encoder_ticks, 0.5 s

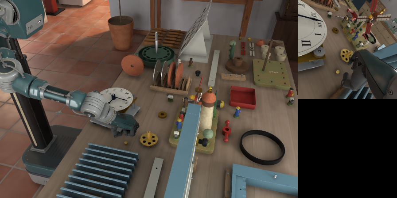R joints 64 47 -72 51 100 -48 -42, 680 -345 863, 0 -1 -100, 85 53 0, 14, tips 17 26 106, 17 67 108, 6 43 74, -10 40 66, -21 39 60. Torso joints 731. Base. Camera 968 -1024 1622, -21 76 -62, 97 25 -2
2779,2583,1232,2624,3191,1506,1576,14,17,26,106,17,67,108,6,43,74,-10,40,66,-21,39,60,731,0,0,2048

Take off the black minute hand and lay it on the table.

2781,2587,1233,2632,3190,1503,1581,41,17,7,124,18,91,125,5,54,106,-10,40,66,-21,39,60,731,0,0,2048
